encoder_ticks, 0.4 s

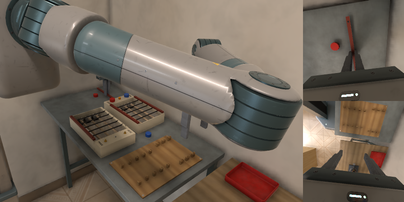R joints 63 72 -70 128 80 -91 -35, 444 -381 300, 0 0 -100, 100 0 0, 88. L joints 57 41 -84 38 -93 60 -93, 655 548 14, 0 0 -100, 100 2 0, 11. Torso joints 920. Base. Camera -103 -767 725, 60 66 -45, 76 -65 5
2761,2866,1257,3509,2956,1017,1651,88,2695,2514,1095,2478,991,2735,992,11,920,0,0,2048

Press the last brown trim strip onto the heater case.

2763,2867,1258,3510,2958,1015,1650,88,2769,2633,1044,2760,952,2790,1176,0,918,0,0,2048
